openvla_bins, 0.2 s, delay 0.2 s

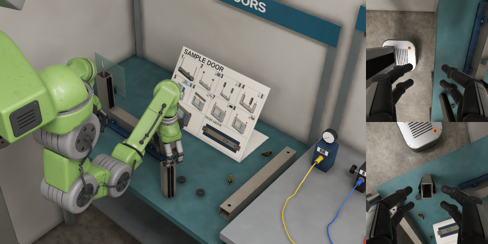R -49 109 1699, -1 77 64, -43 -58 69, 57, tips 18 -37 146, 18 36 146, -18 36 146, -18 -36 146. L -316 34 1761, -1 77 64, 67 -47 57, 57, tips 18 37 146, 18 -37 146, -18 -37 146, -18 36 146. Base. Camera 2121, 1 -77 -64

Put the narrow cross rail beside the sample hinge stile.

128 128 128 128 127 128 114 128 129 128 128 127 128 128 127 128 128 129 128 128 128 128 128 128 128 116 128 128 128 128 128 128 128 128 128 128 128 128 128 128 128
